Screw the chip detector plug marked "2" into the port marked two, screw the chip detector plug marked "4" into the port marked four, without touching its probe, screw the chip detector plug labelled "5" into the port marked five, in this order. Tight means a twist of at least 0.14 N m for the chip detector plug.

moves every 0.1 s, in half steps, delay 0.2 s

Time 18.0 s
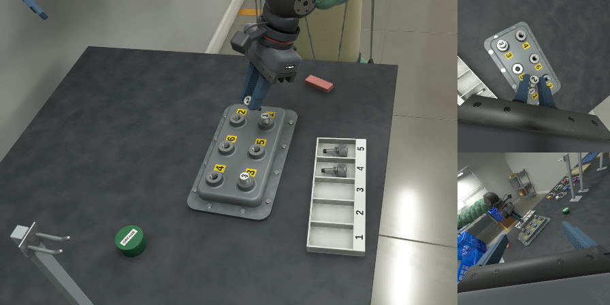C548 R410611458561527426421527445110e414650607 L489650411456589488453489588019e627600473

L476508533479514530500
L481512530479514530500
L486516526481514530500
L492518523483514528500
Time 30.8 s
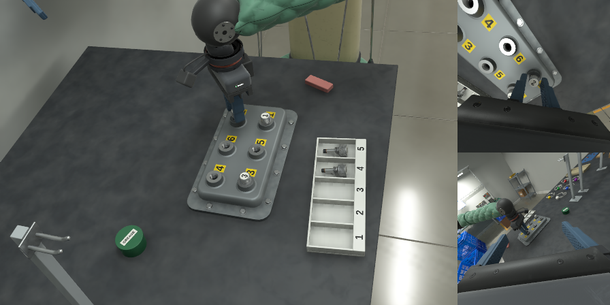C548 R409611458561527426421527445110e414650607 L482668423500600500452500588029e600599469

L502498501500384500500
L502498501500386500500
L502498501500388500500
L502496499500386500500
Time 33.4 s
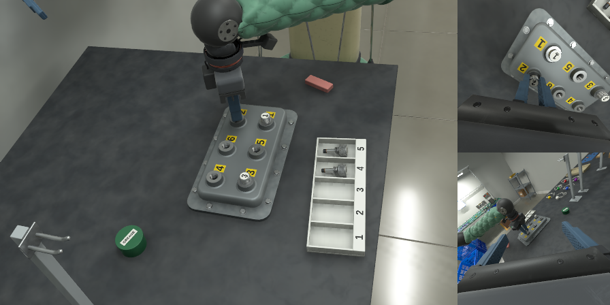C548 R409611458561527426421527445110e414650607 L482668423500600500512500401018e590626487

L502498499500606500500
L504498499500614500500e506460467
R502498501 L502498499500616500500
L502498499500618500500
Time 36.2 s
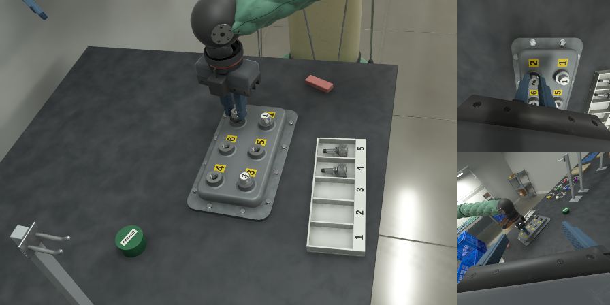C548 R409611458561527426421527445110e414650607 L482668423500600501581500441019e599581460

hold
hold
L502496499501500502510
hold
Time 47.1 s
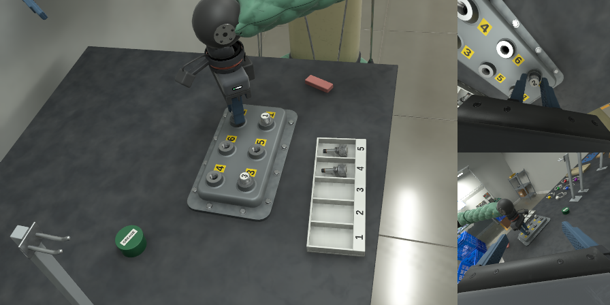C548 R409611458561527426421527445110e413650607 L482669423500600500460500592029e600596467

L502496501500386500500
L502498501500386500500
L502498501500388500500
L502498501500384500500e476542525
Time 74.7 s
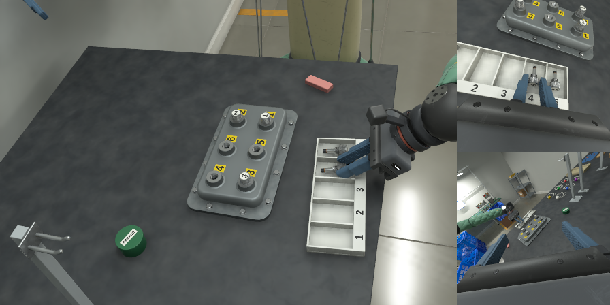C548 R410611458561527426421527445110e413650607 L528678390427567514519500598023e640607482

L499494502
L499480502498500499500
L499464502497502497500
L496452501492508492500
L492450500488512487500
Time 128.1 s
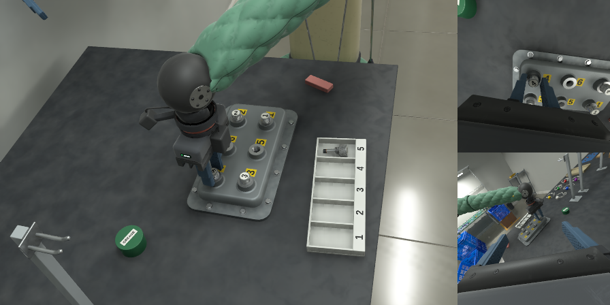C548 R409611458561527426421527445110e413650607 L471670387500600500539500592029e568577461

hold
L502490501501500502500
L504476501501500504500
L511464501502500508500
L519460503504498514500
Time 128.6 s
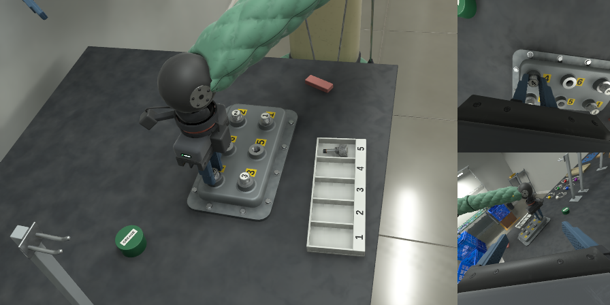C548 R409611458561527426421527445110e413650607 L471669387500600500539500592023e568576461

L537460507506494521500
L556464510508494529500
R504496501 L576470513510494530500
L589476515510492530500
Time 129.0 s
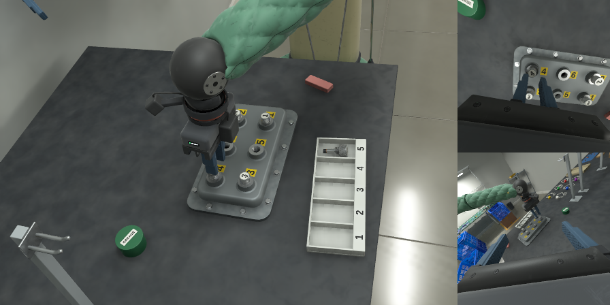C548 R409611458561527426421527444110e413650607 L474662387491600502537501593023e580575459

L598480517510492528500
R501498502 L605488519510494528500
L602494518509494527500
L600500518509494527500
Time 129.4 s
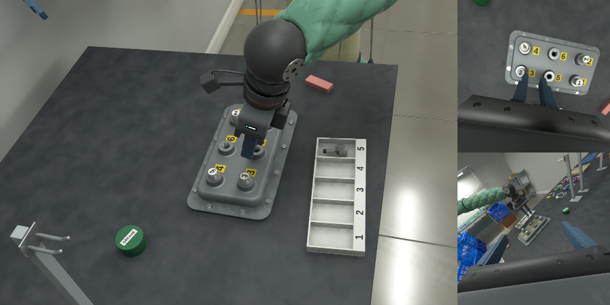C548 R410611458561527426421527445110e413650607 L492658390470595508532502595023e609578460

L600504518509494527500
L603510520509494527500
R501496502 L595514520509494527500
L593520521510494528500
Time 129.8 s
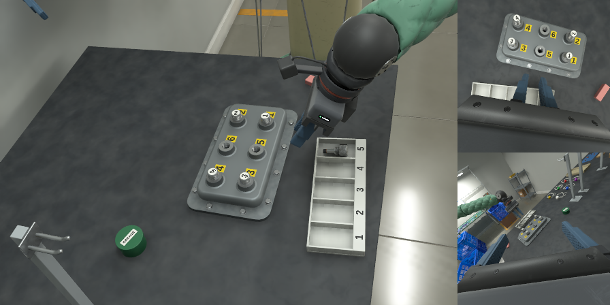C548 R410611458561527426421527445110e413650607 L513657393452587511527502596023e635583468

L584526519508494529500
L569532517507494527500
L547530514509494525500
L528528511507496519500
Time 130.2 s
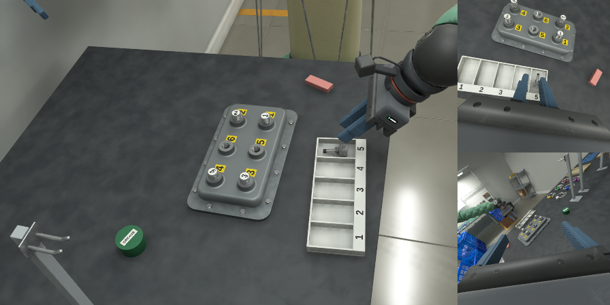C548 R410611458561527426421527445110e413650607 L532662397436575514523502597023e653589479

L512522507503498512500
L502514506
L499508504501498502500
hold
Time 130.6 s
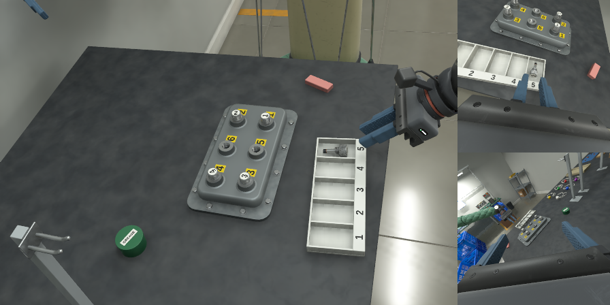C548 R410611458561527426421527445110e413650607 L539668399425565515520500598023e658596485

hold
hold
L499496502
hold
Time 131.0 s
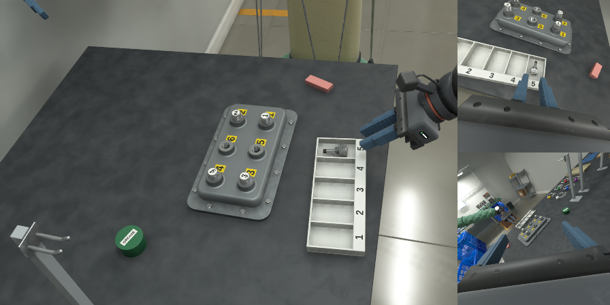C548 R410611458561527426421527445110e413650607 L539670399425564515519500598023e658597485

L497496503
L495496503
L495496503
hold
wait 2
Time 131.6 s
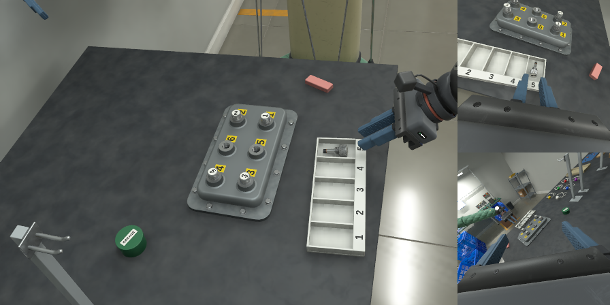C548 R410611458561527426421527445110e413650607 L539670399425564515519500598023e658597485

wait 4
L483502507
L468510511
L461514510
L469514508
L477512508
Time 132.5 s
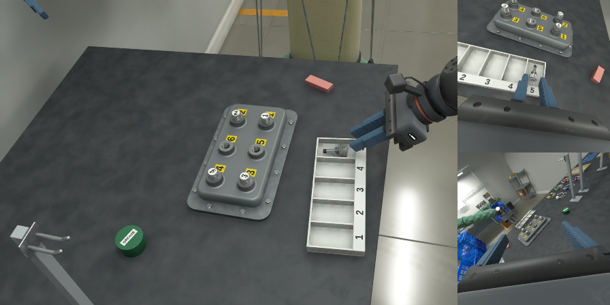C548 R410611458561527426421527445110e413650607 L534671400425564515519500598023e656598485

L486512508
L494506508
L498500509
L500500506
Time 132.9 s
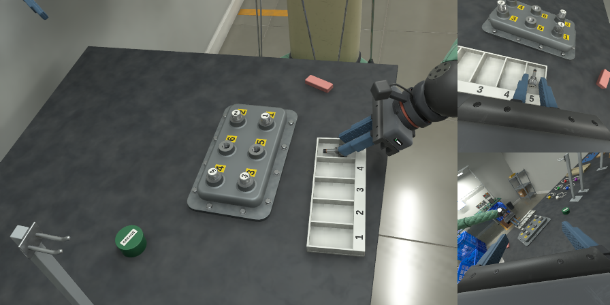C548 R410611458561527426421527445110e413650607 L530675401425564515519500598023e652600484

L501502504
L501504502
L501506502
L499506502
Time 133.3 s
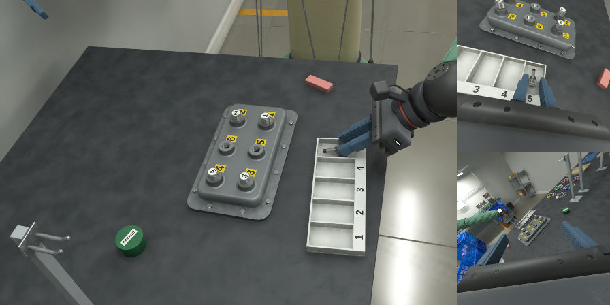C548 R410611458561527426421527445110e413650607 L530676402425564515519500598023e652601485

L499504502
hold
hold
hold
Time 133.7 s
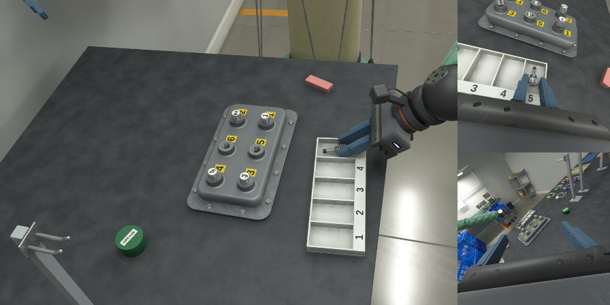C548 R410611458561527426421527445110e413650607 L530678402425564515519500598023e652602485

hold
L501498502
hold
hold
L501496502
hold
hold
L499496502500500500477
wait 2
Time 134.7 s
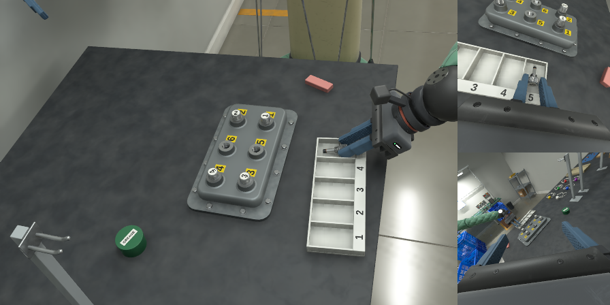C548 R410611458561527426421527445110e413650607 L531678402425564515519500598023e652602485

hold
L501494502
L501480502498502499500e489492489
L499464502495504497500e493480483
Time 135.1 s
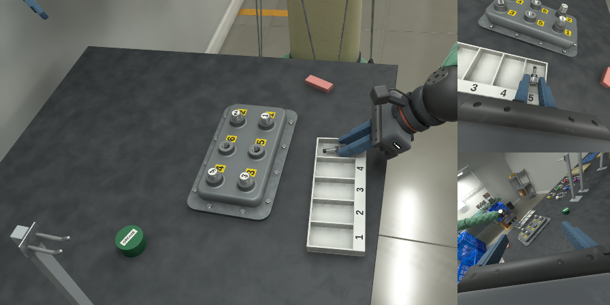C548 R410611458561527426421527445110e413650607 L530678402425564515519500598019e652602485

L496452501491508490500
L492448502488512485500
L487444497484516479500
L483446498481518476500
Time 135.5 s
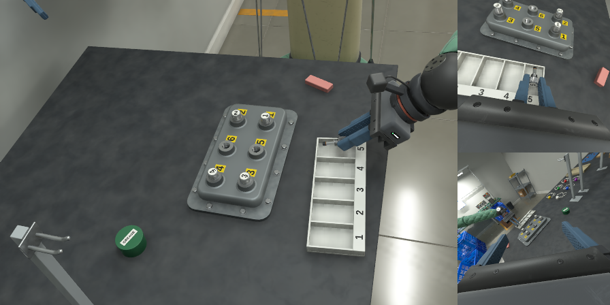C548 R410611458561527426421527445110e413650607 L530671402428568515523503597019e653597483

L479448498481518476500
L475452499479518477500
L471456500479520475500
L469460500479520475500
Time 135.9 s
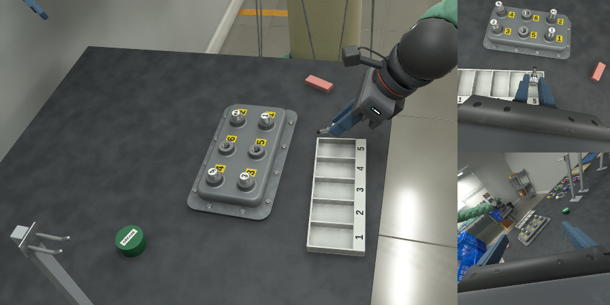C548 R410611458561527426421527445110e413650607 L526661401442581513536511593019e652588477

L465462499479520475500
L462468498478518473500
L461474500479518475500
L459476501479518475500
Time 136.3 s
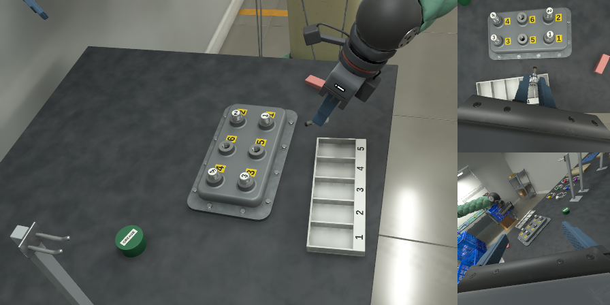C548 R410611458561527426421527445110e413650607 L520654400459591507551517584019e645580470

L459480501479518475500
L459486501481518474500
L457490501479520475500
L459492501479520475500
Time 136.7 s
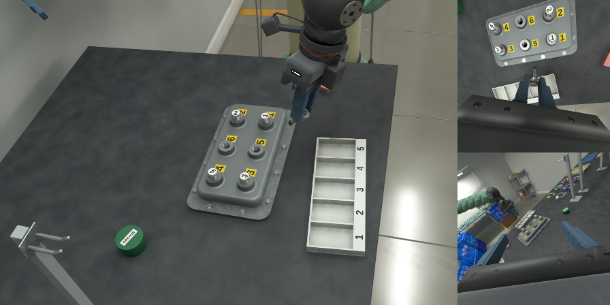C548 R410611458561527426421527445110e413650607 L511650400477597496565518574019e635574464

L459496503479520475500
L462500504479518475500
L462506506479518475500
L466508503479518475500
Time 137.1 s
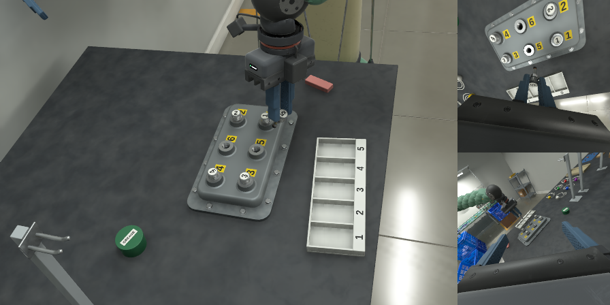C548 R410611458561527426421527445110e413650607 L502649400493598484578515561019e622569460

L468512505479520475500
L472514505479520477500
L476516504480518479500
L483518505482514480500
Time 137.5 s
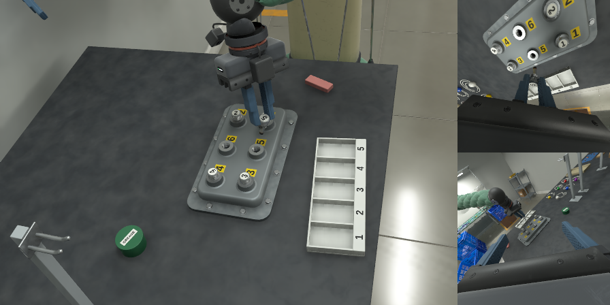C548 R409611458561527426421527445110e413650607 L495652400508595469588508547019e609567457

L487520506487512483500
L493516504491508488500
L499512502494506493500
L501508502
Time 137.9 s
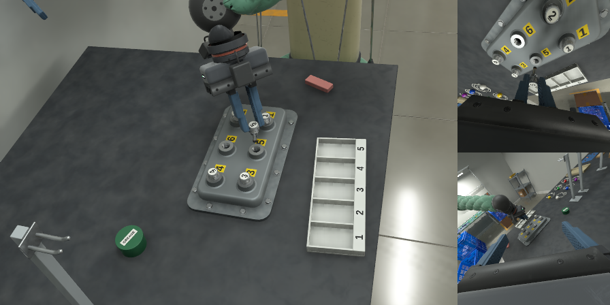C548 R409611458561527426421527445110e413650607 L491657401517589457593501538019e599566456

L501504504
hold
hold
L502498501
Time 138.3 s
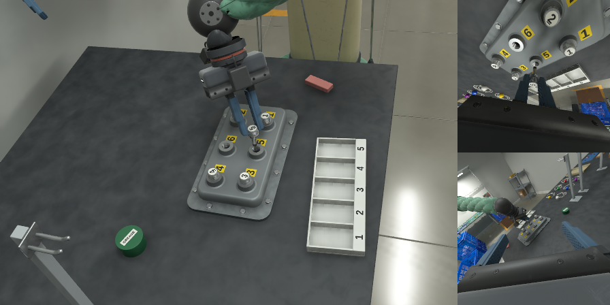C548 R410611458561527426421527445110e413650607 L490659401517588455593500536019e597567456

hold
hold
L504496501
L506498500
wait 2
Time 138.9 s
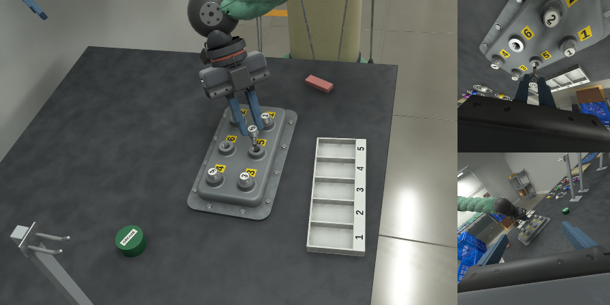C548 R409611458561527426421527445110e413650607 L491659401517588455593500536019e597567456

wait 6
L502498501
L501502504499500498500
L501506504
L501508502
L502508501
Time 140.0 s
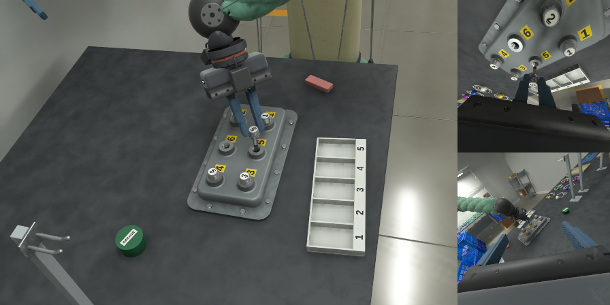C548 R409611458561527426421527445110e413650607 L491659401518588455593499536019e597568456

L502506501
L502506501
L502506501
L502508501
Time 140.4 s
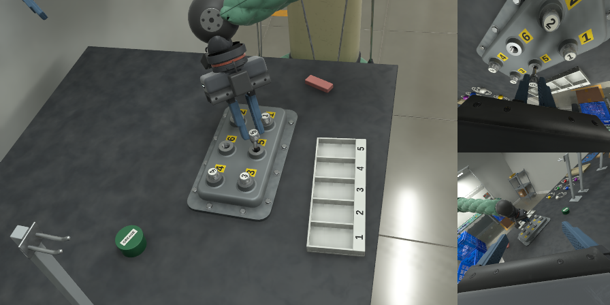C548 R409611458561527426421527445110e413650607 L491662401518587455593499536019e596569456

L502506501
L502506501
L502506501
L502508501
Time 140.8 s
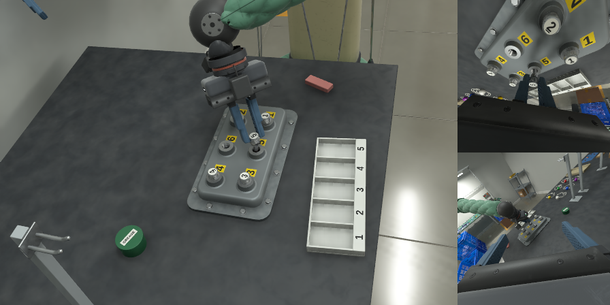C548 R409611458561527426421527445110e413650607 L490664401518587455593499536019e595570457

L502508501
L502508501
L502506501
L503506503
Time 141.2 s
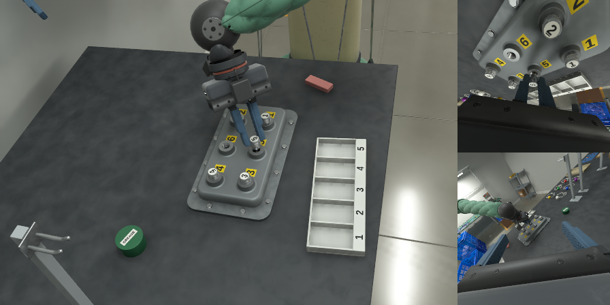C548 R409611458561527426421527445110e413650607 L491666401518587455593499536019e595571457

hold
L503500503502500499500
hold
hold
L503500503500500500510
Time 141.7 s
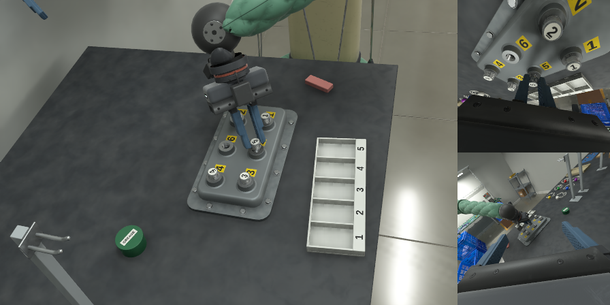C548 R409611458561527426421527445110e413650607 L491667401518587455593499536019e595572457

hold
hold
hold
hold
hold
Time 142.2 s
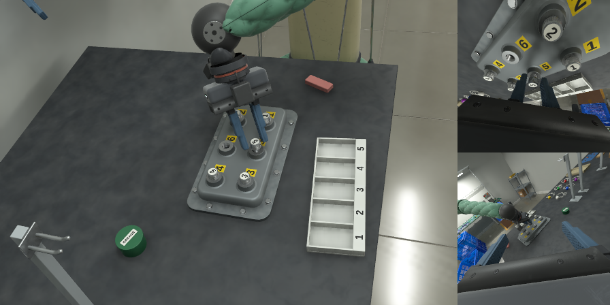C548 R409611458561527426421527445110e413650607 L491668401518587455593499536029e595572457

L502496501507500502500
L502494499519500507500
L503494497526500512500
L504496499530500513500
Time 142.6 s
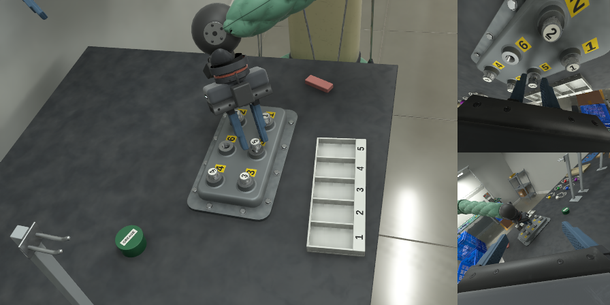C548 R409611458561527426421527445110e413650607 L491668401517589458593499536029e595572457

L504496501533500514500
L502496499533500514500
L502498499533500514500
L501500502531500514500
